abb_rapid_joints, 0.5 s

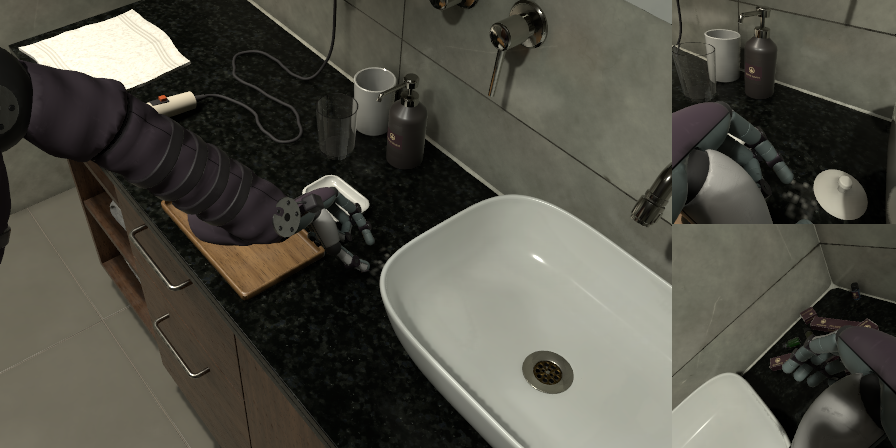R joints 86 -15 78 118 35 12 36, 596 -256 260, 56 63 -53, 60 -76 -27, 114, tips 15 -24 137, 21 109 141, 4 109 141, -13 110 136, -28 111 118. L joints -1 24 -9 117 16 -18 24, 653 273 62, 46 -49 -74, -73 -68 0, 20, tips 15 -16 139, 15 -67 141, 6 -35 80, -9 -32 71, -22 -32 63. Torso joints 438. Camera 165 -302 894, 42 55 -72, 80 -60 0
T_ROB_R: MoveAbsJ [86.0,-14.8,77.6,117.6,34.9,11.7,36.4], vmax, fine, tool0;
T_ROB_R: g_MoveTo 114.2;
T_ROB_R: Set_thumb [15.1,-24.4,137.4];
T_ROB_R: Set_index [21.1,109.2,140.6];
T_ROB_R: Set_middle [3.9,109.5,140.5];
T_ROB_R: Set_ring [-12.6,110.0,135.9];
T_ROB_R: Set_little [-28.1,111.1,118.2];
T_ROB_L: MoveAbsJ [-0.8,24.1,-8.7,117.5,15.9,-18.3,24.3], vmax, fine, tool0;
T_ROB_L: g_MoveTo 19.8;
T_ROB_L: Set_thumb [14.9,-16.4,139.5];
T_ROB_L: Set_index [14.9,-67.3,140.5];
T_ROB_L: Set_middle [6.4,-35.0,80.1];
T_ROB_L: Set_ring [-8.9,-32.5,70.6];
T_ROB_L: Set_little [-22.2,-31.6,62.6];
Set_torso [438.5];

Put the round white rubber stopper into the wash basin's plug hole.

T_ROB_R: MoveAbsJ [86.2,-14.8,77.7,117.5,34.9,11.7,36.5], vmax, fine, tool0;
T_ROB_L: MoveAbsJ [-4.9,27.9,-11.7,111.5,19.8,-15.8,22.9], vmax, fine, tool0;
T_ROB_L: g_MoveTo 20.2;
T_ROB_L: Set_thumb [15.3,-16.0,139.2];
T_ROB_L: Set_index [15.6,-67.8,140.2];
T_ROB_L: Set_middle [6.4,-35.0,80.2];
T_ROB_L: Set_ring [-8.9,-32.5,70.7];
T_ROB_L: Set_little [-22.2,-31.7,62.4];
